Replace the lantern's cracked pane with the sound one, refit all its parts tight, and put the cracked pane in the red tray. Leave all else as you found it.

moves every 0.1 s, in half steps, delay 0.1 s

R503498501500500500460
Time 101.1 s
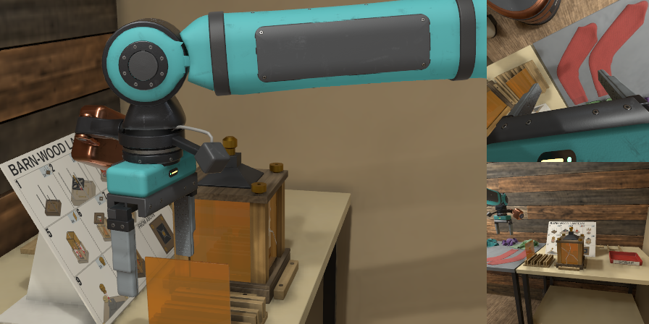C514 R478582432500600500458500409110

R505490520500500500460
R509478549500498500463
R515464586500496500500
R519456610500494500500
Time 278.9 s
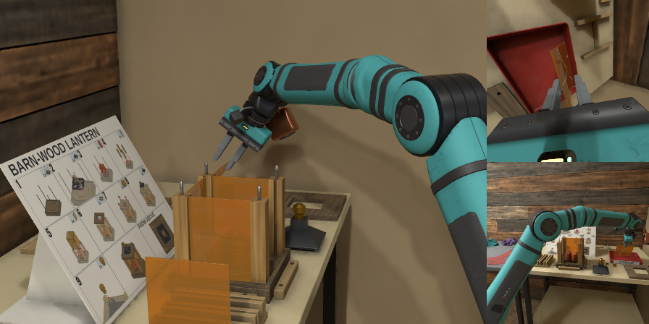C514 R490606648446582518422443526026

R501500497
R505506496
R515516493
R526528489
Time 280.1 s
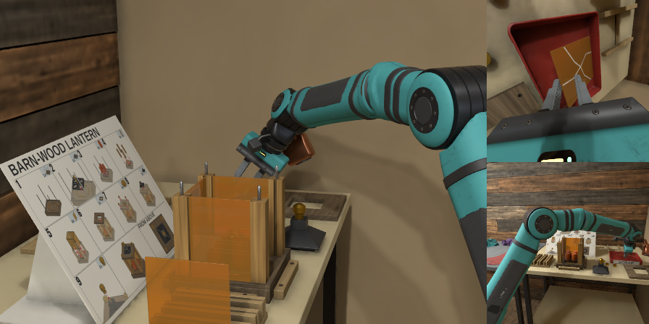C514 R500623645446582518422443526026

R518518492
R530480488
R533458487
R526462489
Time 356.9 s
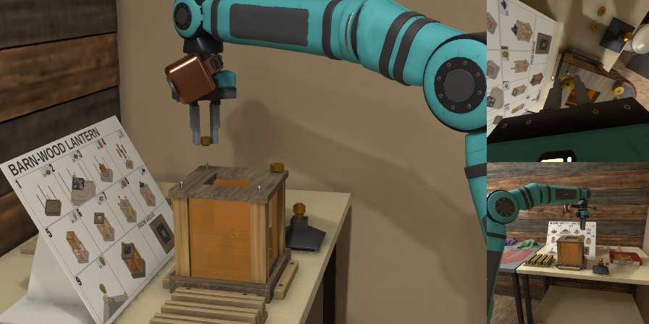C514 R485576569500600500595500531023

hold
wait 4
R503518499502500501500
R503536499502502501500
R503544499502522501500
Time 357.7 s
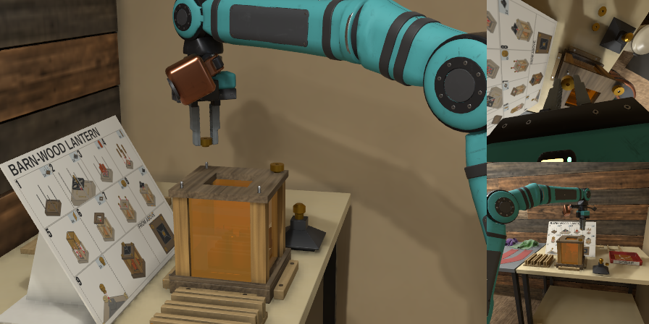C514 R485577569500600500595500531023

R503534499500544500500
R502520499500568500500
R502510499500580500500
R500504498500576502500
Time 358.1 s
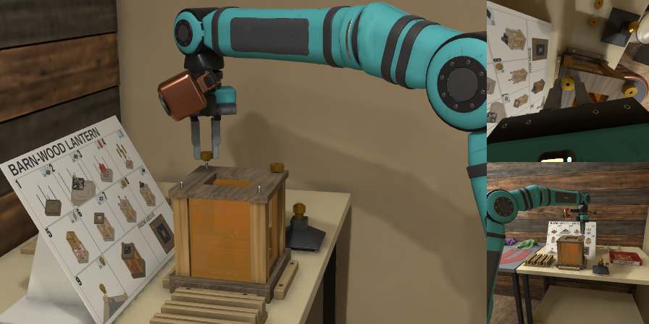C514 R486584569500600500599500512023

R500502496500562502500
R502500498500538502500
R502498498
R501496498
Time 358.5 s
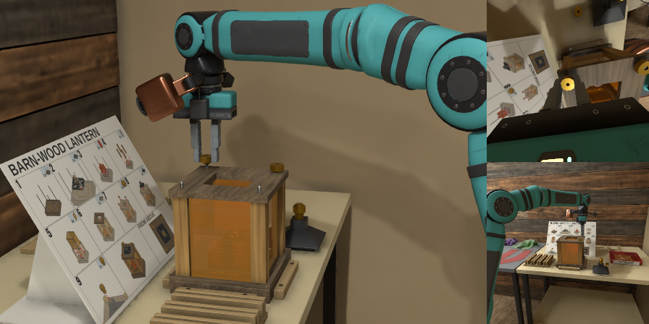C514 R486585569500600500597500474023

hold
hold
R501502498
R501508498502508499500
R501508498502546499500
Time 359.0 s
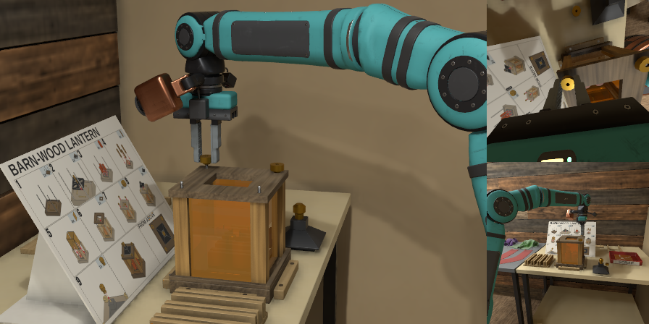C514 R486585569500600500596500472023

R501504498500590500500
R501500497500622500500
R501500497500636500500
R500498497500640500500
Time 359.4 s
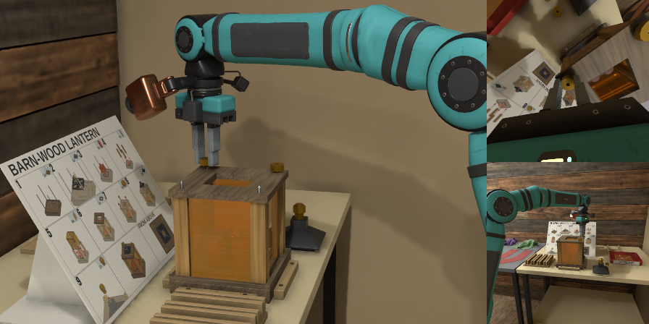C514 R486586569500600500571500430023

R500498497502642501500
R501498498502642501500
R501498498502642501500
R500498498500640500500
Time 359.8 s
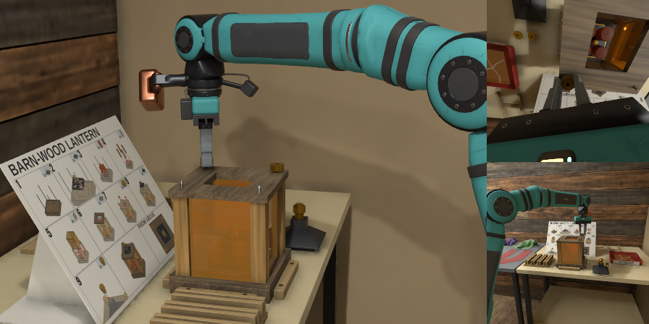C514 R486586569500600500497500400023

R502498498500640500500
R501498497503640501500
R501498497501642502500
R501498499501642501500
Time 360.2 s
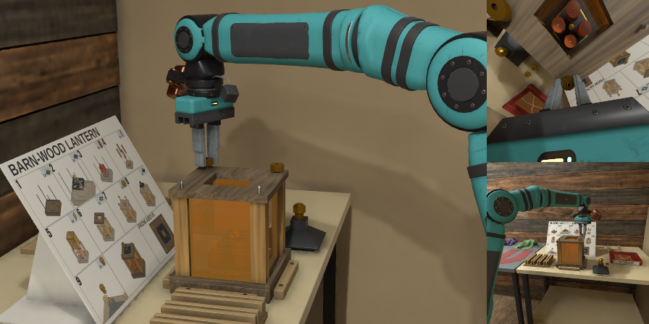C514 R486586569500600500419500441023

R501498498502642501500
R501498498500642500500
R500498498500642500500
R502496498500642500500
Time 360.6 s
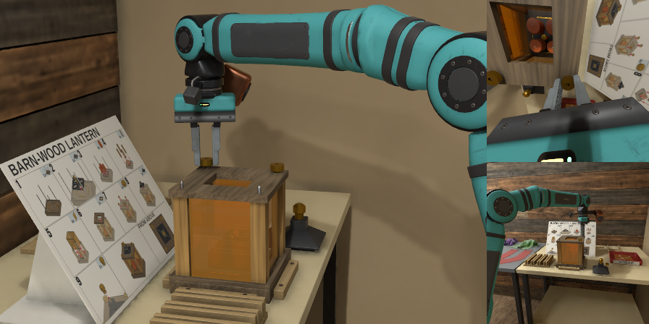C514 R486586569500600500402500519023

R502496498500640500500
R501496497500640500500
R502496499500640500500
R501496499500642500500
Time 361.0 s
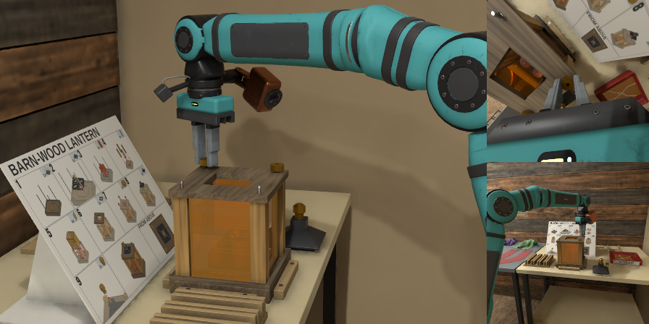C514 R485586569500600500437500578023

R501496498502642501500
R501496498502642501500
R502496498502634500500
R502496498500596500500
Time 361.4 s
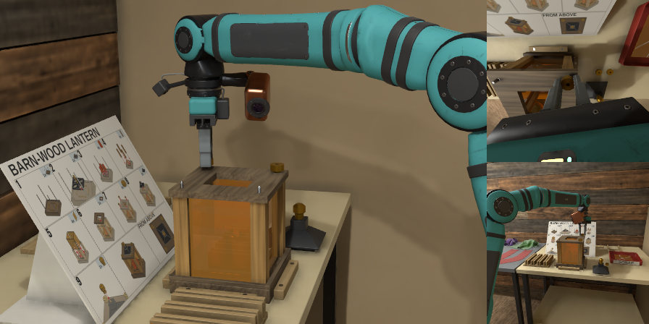C514 R485586569500600500514500599023

R501496498500552500500
hold
hold
hold
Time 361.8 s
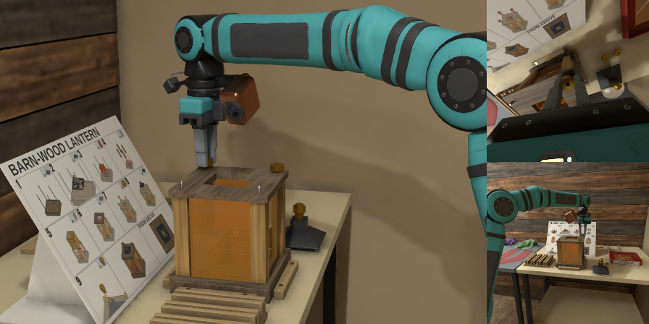C514 R485586569500600500545500589023

hold
R501496497500494500510
R501496497500480500500
R501496497500442500500
R501498497502402499500
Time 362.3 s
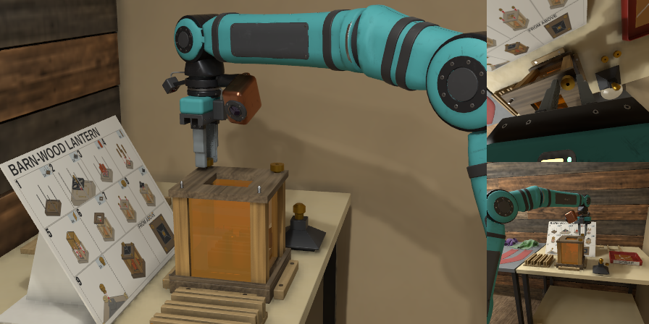C514 R486586569500600500539500592033

R501498497502374499500
R502496498502362500500
R502496498500358500500
R500496498500356500500
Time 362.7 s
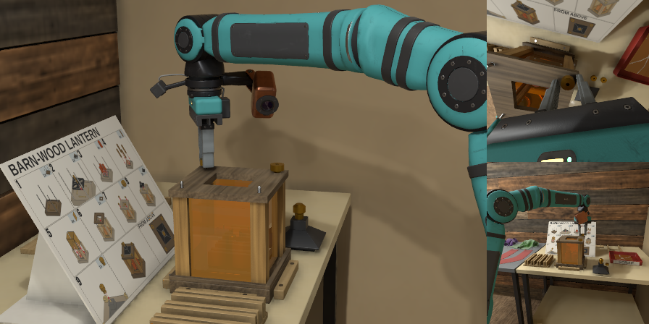C514 R486586570500600500461500592033

R502498496500356500500
R501498496500358500500
R502496496501358499500
R501496497502358499500
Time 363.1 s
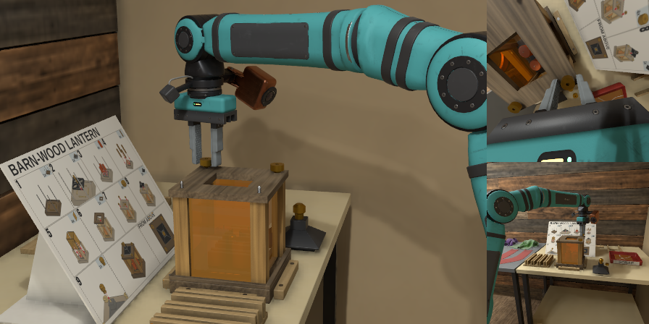C514 R486586569500600500406500534033

R501496497503356501500
R502498498500356502500
R502498498500358500500
R501498498500358500500
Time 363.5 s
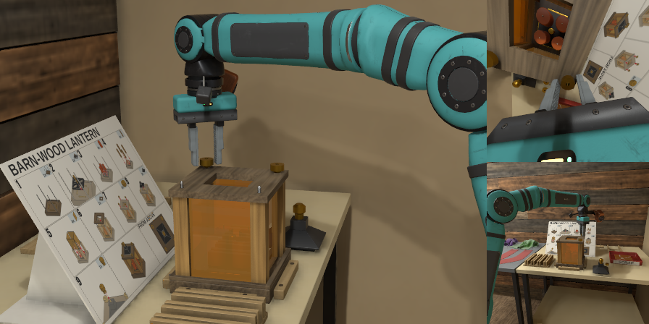C514 R486586569500600500411500454033

R501496498500358500500
R500496497500356500500
R502496496500358500500
R501498497500358500500
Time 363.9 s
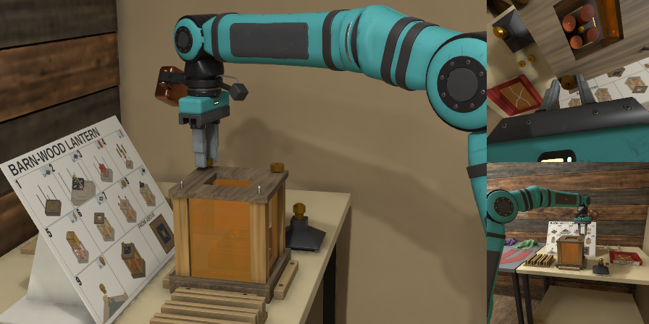C514 R485586569501600500473501404033

R501498498500358500500
R502496498500356500500
R502496498500356500500
R501496496500358500500
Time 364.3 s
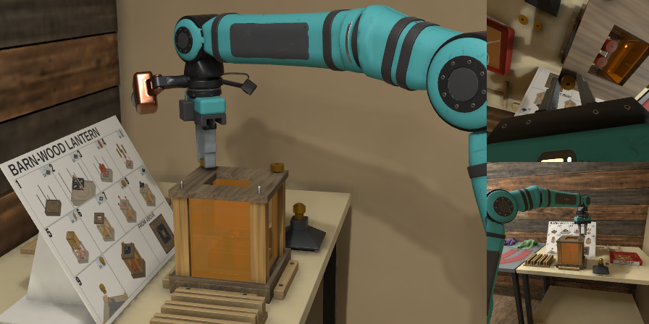C514 R486586569500600501544501410033

R501498498498358499500
R500498497499358499500
R501498497499356498500
R501496497500362500500
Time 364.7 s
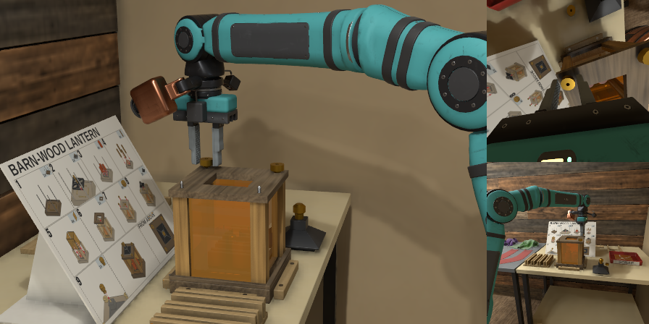C514 R486586570500600501598500481033

R502496498500394500500
R502496498500434500480
R500498498500478498500
R501498496500516500500
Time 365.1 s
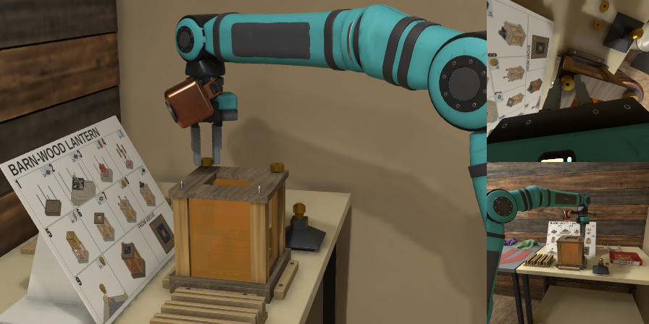C514 R486586570500600501596500528024

R501498496500564500500
R501498496500604500500
R501498496500630500500
R502498496500640500500
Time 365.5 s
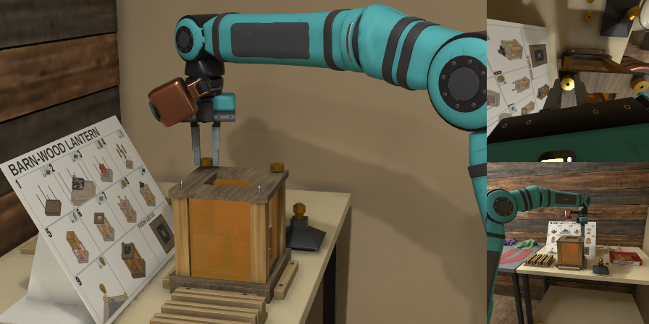C514 R486586570500600501598500481023

R502498498500642500500
R501498497501644502500
R501498497499644503500
R500498497500644503500
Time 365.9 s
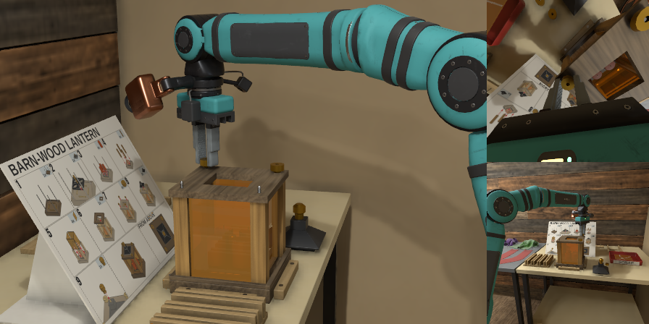C514 R486586569500600501561500421023

R499498497501644503500
R501498498502644501500
R500498498500644502500
R500498498500644502500
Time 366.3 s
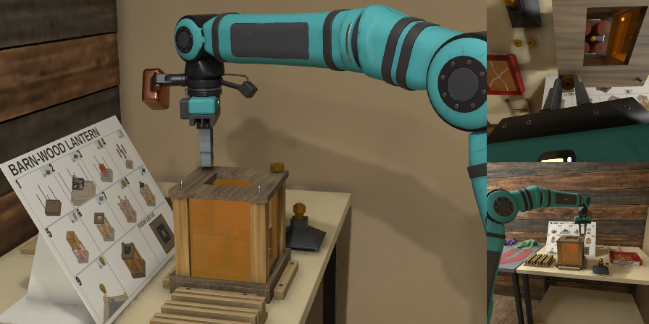C514 R486586569500600500483500401023

R499498498502644501500
R501498497502644499500
R500498497501644502500
R501498498502644501500
